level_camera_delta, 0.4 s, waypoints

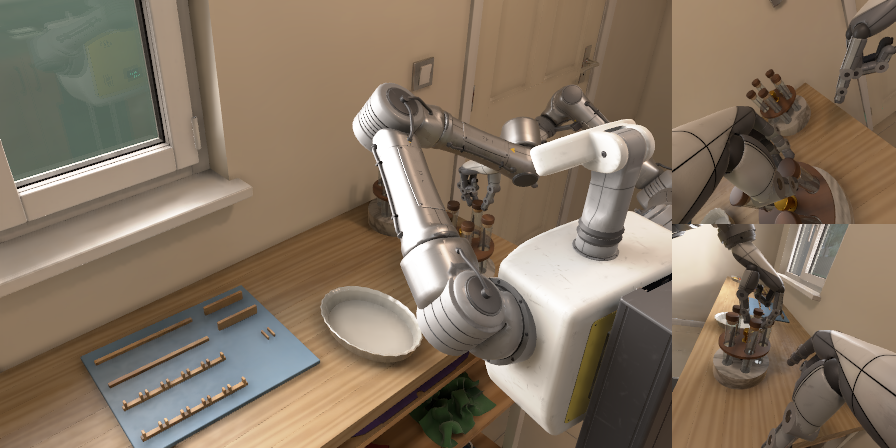R 460 774 1409, -12 93 -35, -97 -19 -16, 73, tips 9 -10 133, 16 112 134, 7 47 80, -11 43 71. L 337 756 1277, 3 100 -1, 61 -3 -79, 21, tips 15 -31 134, 26 -68 135, 6 -68 135, -12 -46 60. Base. Camera 1799, 0 54 84, 100 1 0

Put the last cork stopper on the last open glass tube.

R500500500500500500501t500500500i500500500m500499500r500500500 L500506500500500500486t501478493i498510497m500513494 B500500500
